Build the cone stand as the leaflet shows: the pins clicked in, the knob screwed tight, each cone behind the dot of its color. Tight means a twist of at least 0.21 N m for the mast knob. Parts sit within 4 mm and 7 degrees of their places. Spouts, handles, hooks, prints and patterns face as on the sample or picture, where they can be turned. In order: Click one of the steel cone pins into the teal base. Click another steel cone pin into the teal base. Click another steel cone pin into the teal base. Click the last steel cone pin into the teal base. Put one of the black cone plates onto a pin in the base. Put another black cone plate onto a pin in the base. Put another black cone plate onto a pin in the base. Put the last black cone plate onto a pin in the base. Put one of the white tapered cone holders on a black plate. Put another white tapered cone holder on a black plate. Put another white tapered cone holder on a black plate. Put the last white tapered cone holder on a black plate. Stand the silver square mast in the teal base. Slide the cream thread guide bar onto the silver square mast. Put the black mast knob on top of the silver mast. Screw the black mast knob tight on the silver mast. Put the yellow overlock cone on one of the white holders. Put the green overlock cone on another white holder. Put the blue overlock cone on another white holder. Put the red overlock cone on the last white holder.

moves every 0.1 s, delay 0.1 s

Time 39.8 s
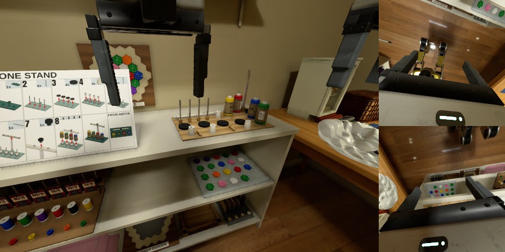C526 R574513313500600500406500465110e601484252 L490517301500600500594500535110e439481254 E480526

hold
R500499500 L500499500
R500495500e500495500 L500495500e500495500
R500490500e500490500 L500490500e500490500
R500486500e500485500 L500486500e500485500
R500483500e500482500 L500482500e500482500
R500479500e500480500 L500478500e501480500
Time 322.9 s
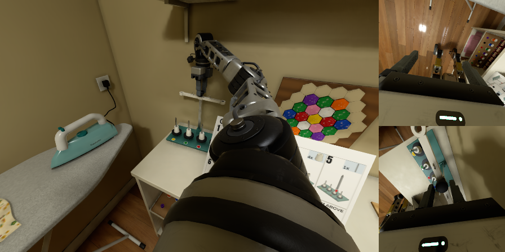C535 R515571413500600500550500586037e543538350 L417561224500600500541500591110e417498153 E434535

R499500500500455500500
R499500500500451500500
R500500500500449500500
R500500500500449500500
R500500500500449500500
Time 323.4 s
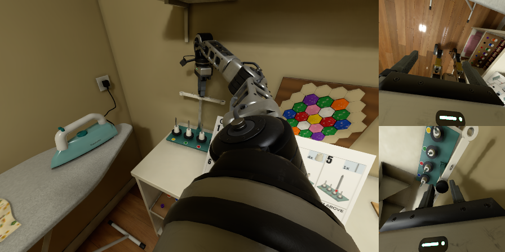C535 R515571413500600500461500592037e543537350 L417561224500600500541500591110e417498153 E434535

R500500500500449500500
R501500500500449500500
R501500500500449500500
R500500500500450500500
R500500500500454500500
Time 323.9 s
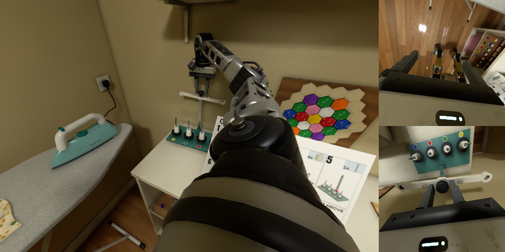C535 R515571413500600500404500529037e543537350 L417561224500600500541500591110e417498153 E434535

R500500500500462500500
R500500500500475500500
R500500500500489500500
hold
hold
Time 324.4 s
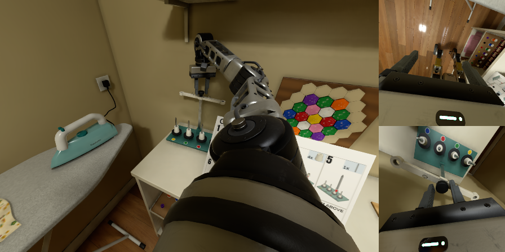C535 R515571413500600500402500480037e543537350 L417561224500600500541500591110e417498153 E434535

R500500500500500500463
hold
hold
hold
R500500500500503500500
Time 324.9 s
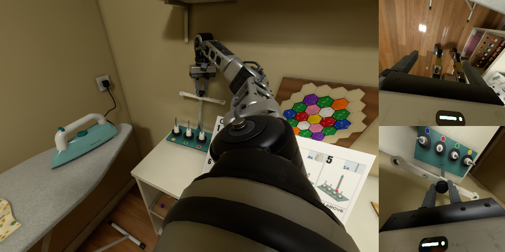C535 R515571413500600500402500480028e543537350 L417561224500600500541500591110e417498153 E434535

R500500500500515500500
R500500500500530500500
R500500500500541500500
R500500500500548500500
R500500500500550500500
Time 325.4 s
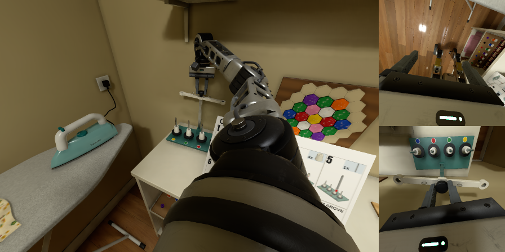C535 R515571413500600500404500529028e543537350 L417561224500600500541500591110e417498153 E434535

R500500500500551500500
R500500500500551500500
R500500500500551500500
R500500500500551500500
R500500500500551500500
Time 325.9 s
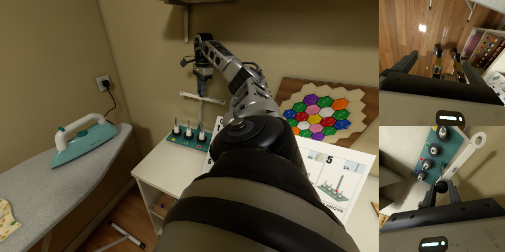C535 R515571413500600500480500598028e542538350 L417561224500600500541500591110e417498153 E434535

R500500500500551500500
R500500500500549500500
R500500500500542500500
R500500500500532500510
R500500500500518500509
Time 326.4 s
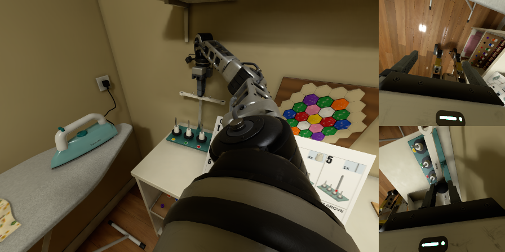C535 R515571413500600500555500584029e542538350 L417561224500600500541500591110e417498153 E434535

hold
hold
R500500500500497500500
R500500500500485500500
R500500500500470500500
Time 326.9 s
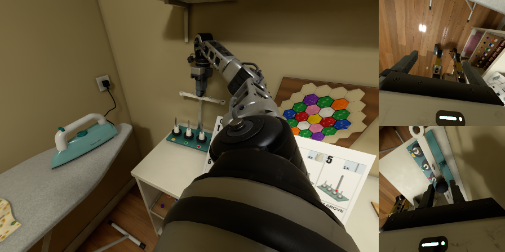C535 R515571413500600500555500583037e542538350 L417561224500600500541500591110e417498153 E434535

R500500500500459500500
R500500500500453500500
R500500500500450500500
R500500500500449500500
R500500500500449500500
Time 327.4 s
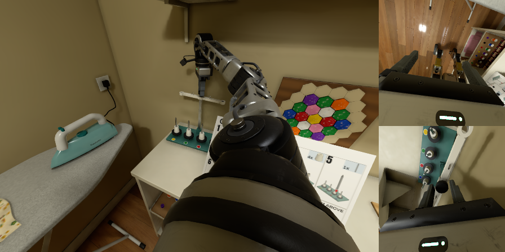C535 R515571413500600500470500595037e542538350 L417561224500600500541500591110e417498153 E434535

R500500500500449500500
R500500500500449500500
R500500500500449500500
R500500500500449500500
R501500500500451500500
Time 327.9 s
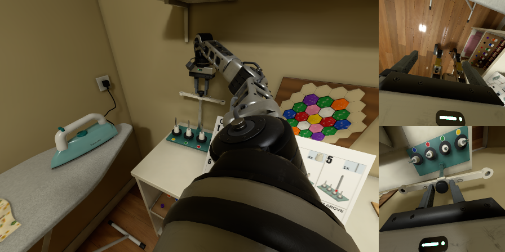C535 R515571413500600500404500529037e543537350 L417561224500600500541500591110e417498153 E434535

R501500500500458500500
R500500500500468500500
R500500500500482500500
hold
hold
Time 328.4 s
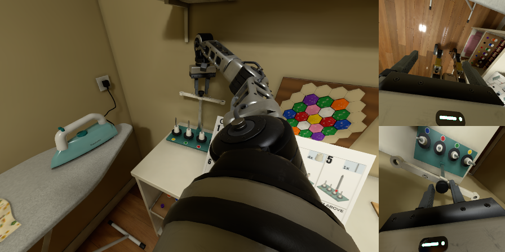C535 R515571413500600500402500480037e543537350 L417561224500600500541500591110e417498153 E434535

R500500500500500500463
hold
hold
hold
R500500500500503500500
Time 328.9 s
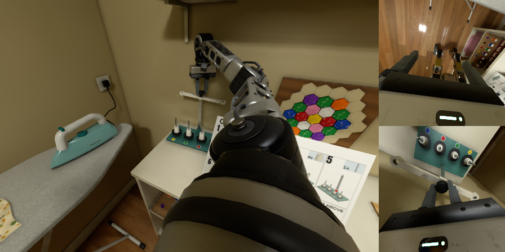C535 R515571413500600500402500480028e543537350 L417561224500600500541500591110e417498153 E434535

R500500500500515500500
R500500500500530500500
R500500500500541500500
R500500500500548500500
R500500500500550500500
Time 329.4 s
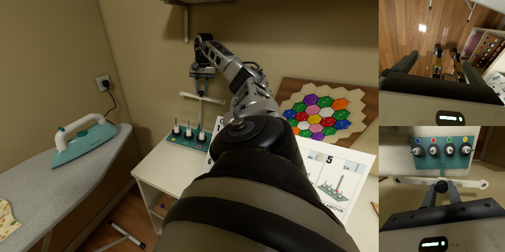C535 R515571413500600500408500539028e543537350 L417561224500600500541500591110e417498153 E434535

R500500500500551500500
R500500500500551500500
R500500500500551500500
R500500500500551500500
R500500500500551500500
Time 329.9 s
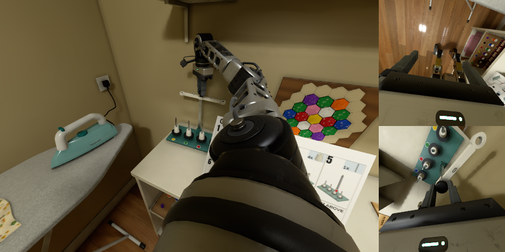C535 R515571413500600500480500598028e542538350 L417561224500600500541500591110e417498153 E434535

R500500500500551500500
R500500500500549500500
R500500500501542500500
R500500500501532500510
R500500500500518500509
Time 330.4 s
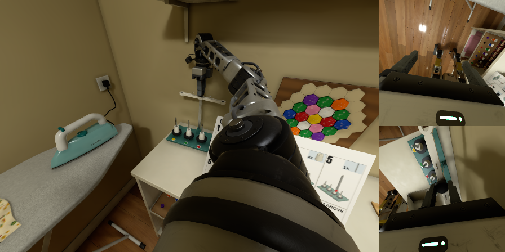C535 R515571413500600500555500584030e542538350 L417561224500600500541500591110e417498153 E434535

R500500500500506500500
hold
R500500500500497500500
R500500500500485500500
R500500500500471500500
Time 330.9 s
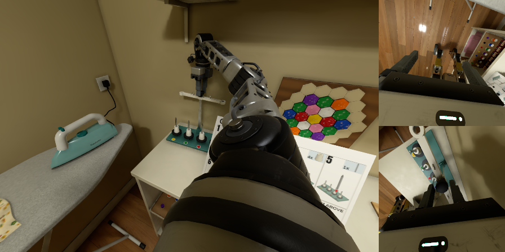C535 R515571413500600500555500583037e543538350 L417561224500600500541500591110e417498153 E434535

R500500500500459500500
R500500500500452500500
R500500500500450500500
R500500500500449500500
R500500500500449500500
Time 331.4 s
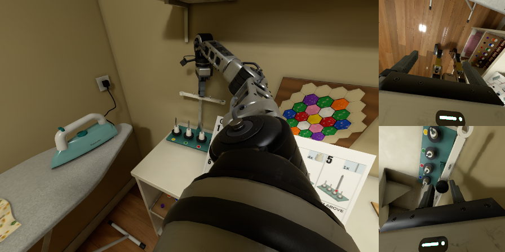C535 R515571413500600500470500595037e543538350 L417561224500600500541500591110e417498153 E434535

R500500500500449500500
R500500500500449500500
R500500500500449500500
R501500500500449500500
R501500500500451500500
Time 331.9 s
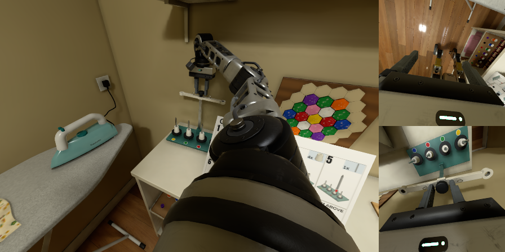C535 R515571413500600500407500538037e543537350 L417561224500600500541500591110e417498153 E434535

R500500500500458500500
R500500500500468500500
R500500500500482500500
hold
hold
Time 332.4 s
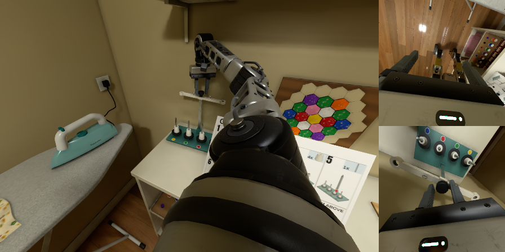C535 R515571413500600500402500480037e543537350 L417561224500600500541500591110e417498153 E434535

R500500500500500500463
hold
hold
hold
R499500500500503500500
R499500500500515500500
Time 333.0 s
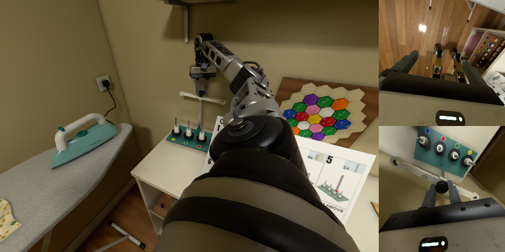C535 R515571413500600500402500480028e543537350 L417561224500600500541500591110e417498153 E434535

R500500500500530500500
R500500500500541500500
R500500500500547500500
R500500500500550500500
R501500500500551500500
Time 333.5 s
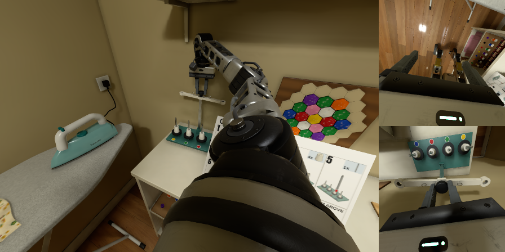C535 R515571413500600500412500547028e543537350 L417561224500600500541500591110e417498153 E434535

R501500500500551500500
R500500500500551500500
R500500500500551500500
R500500500500551500500
R500500500500551500500
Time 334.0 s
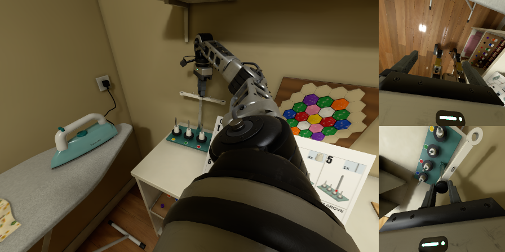C535 R515571413500600500480500598028e543538350 L417561224500600500541500591110e417498153 E434535

R500500500500550500500
R500500500500542500500
R500500500500532500510
R500500500500518500509
R500500500500506500500
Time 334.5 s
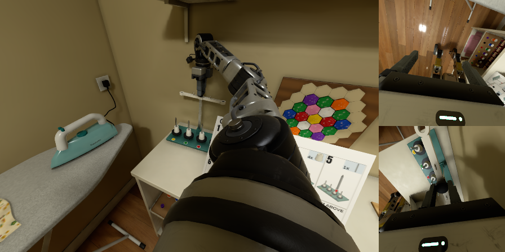C535 R515571413500600500561500579038e542538350 L417561224500600500541500591110e417498153 E434535

hold
R500500500500497500500
R500500500500485500500
R500500500500470500500
R500500500500459500500
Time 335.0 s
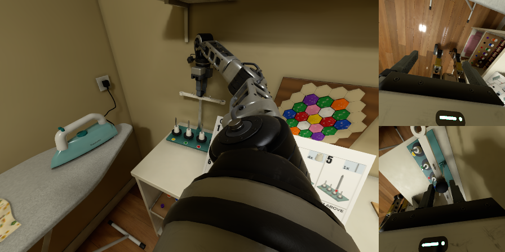C535 R515571413500600500555500583037e542538350 L417561224500600500541500591110e417498153 E434535

R500500500500452500500
R500500500500450500500
R500500500500449500500
R500500500500449500500
R500500500500449500500
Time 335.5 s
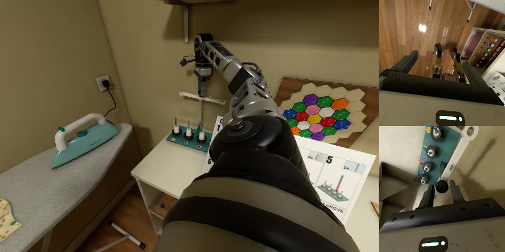C535 R515571413500600500461500592037e542538350 L417561224500600500541500591110e417498153 E434535

R500500500500449500500
R500500500500449500500
R500500500500449500500
R500500500500451500500
R500500500500458500500
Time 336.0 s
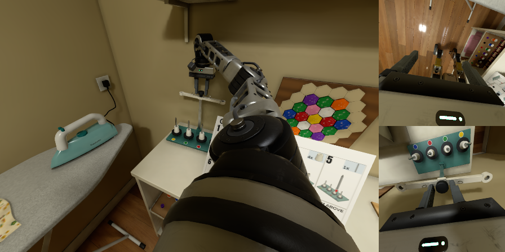C535 R515571413500600500404500528037e543537350 L417561224500600500541500591110e417498153 E434535

R500500500500468500500
R500500500500482500500
hold
hold
R500500500500500500463
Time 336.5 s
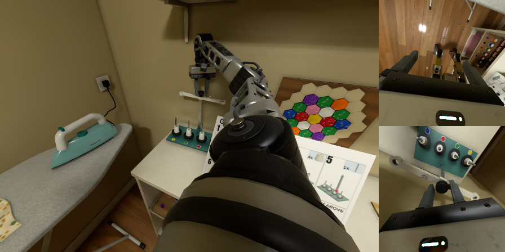C535 R515571413500600500402500479037e543537350 L417561224500600500541500591110e417498153 E434535

hold
hold
hold
R500500500500503500500
R500500500500516500500
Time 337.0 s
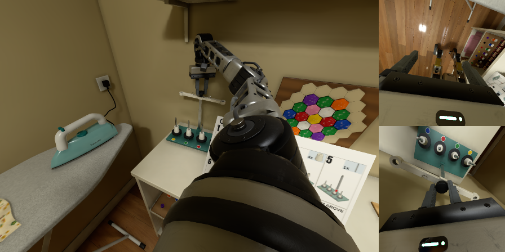C535 R515571413500600500402500480028e543537350 L417561224500600500541500591110e417498153 E434535

R500500500500530500500
R500500500500541500500
R500500500500547500500
R500500500500550500500
R500500500500551500500
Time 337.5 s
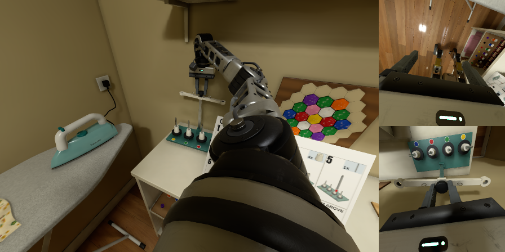C535 R515571413500600500412500547028e543538350 L417561224500600500541500591110e417498153 E434535

R500500500500551500500
R500500500500551500500
R500500500500551500500
R500500500500551500500
R500500500500551500500
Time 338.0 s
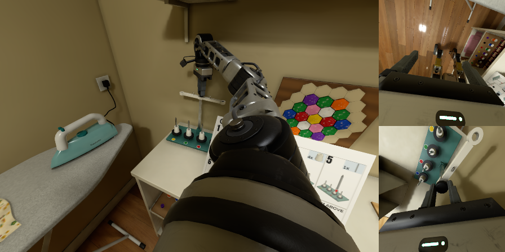C535 R515571413500600500489500599028e542538350 L417561224500600500541500591110e417498153 E434535

R500500499500550500500
R500500499500542500500
R501500500500532500510
R501500500500518500509
R500500500500506500500
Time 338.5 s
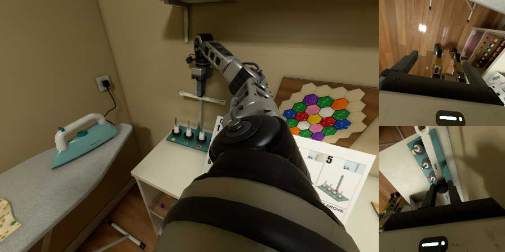C535 R515571413500600500561500579038e543538350 L417561224500600500541500591110e417498153 E434535

R500500500500501500500
R500500500500498500500
R500500500500485500500
R500500500500470500500
R500500500500459500500
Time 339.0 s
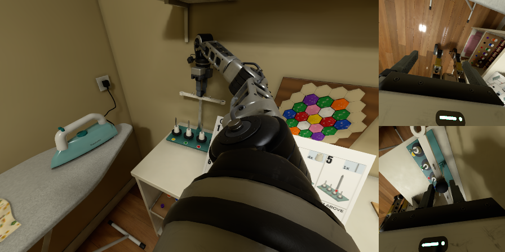C535 R515571413500600500550500587037e543538350 L417561224500600500541500591110e417498153 E434535

R500500500500452500500
R500500500500450500500
R500500500500449500500
R500500500500449500500
R500500500500449500500
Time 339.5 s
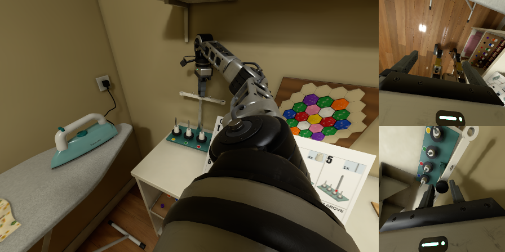C535 R515571413500600500461500592037e543538350 L417561224500600500541500591110e417498153 E434535

R500500500500449500500
R500500500500449500500
R500500500500449500500
R500500500500451500500
R500500500500458500500
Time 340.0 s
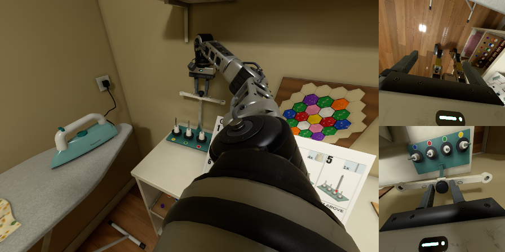C535 R515571413500600500402500520037e543537350 L417561224500600500541500591110e417498153 E434535

R500500500500468500500
R500500500500482500500
hold
hold
R500500500500500499463
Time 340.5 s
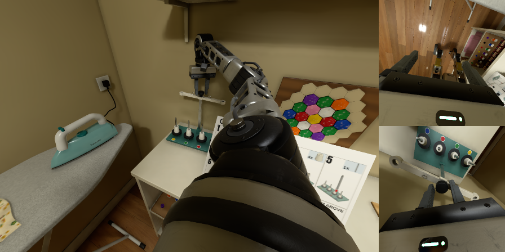C535 R515571413499600500402499480037e543537350 L417561224500600500541500591110e417498153 E434535

hold
hold
hold
R500500500500503500500
R500500500500515500500
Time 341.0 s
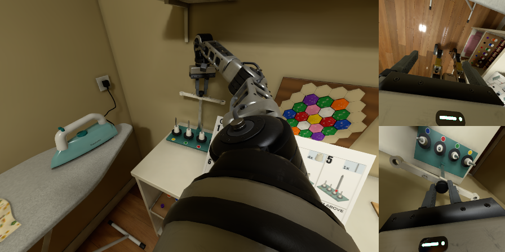C535 R515571413500600500402500482028e543538350 L417561224500600500541500591110e417498153 E434535

R500500500500529500500
R500500500500541500500
R500500500500547500500
R500500500500550500500
R500500500500550500500
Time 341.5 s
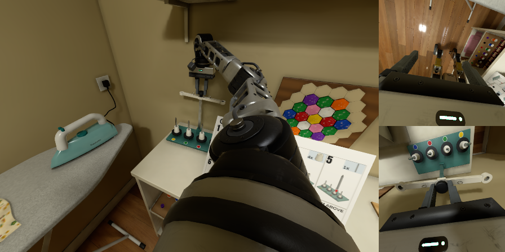C535 R515571413500600500417500555028e542538350 L417561224500600500541500591110e417498153 E434535

R500500500501550500500
R500500500501550500500
R501500500500551500500
R501500500500551500500
R500500500500550500500
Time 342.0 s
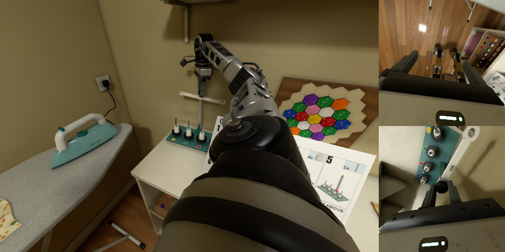C535 R515571413500600500498500600028e543538350 L417561224500600500541500591110e417498153 E434535

R500500500500549500500
R500500500500542500500
R500500500500532500510
R500500500500518500509
hold
